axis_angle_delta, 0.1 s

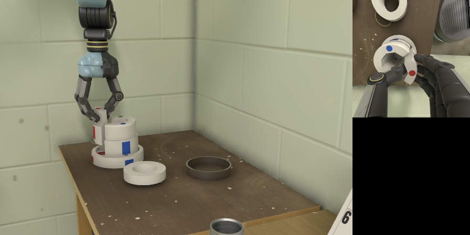R 655 24 932, -2 2 -100, -89 45 3, 18, tips 0 -20 175, 30 14 178, 0 22 178, -30 14 178. Camera -85 -903 1206, 74 63 -24, 65 -76 0

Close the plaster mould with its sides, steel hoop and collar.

position: 0.3 -0.2 -1.6; rotation: -0.12 -0.99 0.08 0.2; gripper: 0.4; thumb: 0.0 2.4 -1.1; index: 0.0 -1.4 -0.6; middle: 0.0 -1.3 -0.5; ring: 0.0 -1.4 -0.6
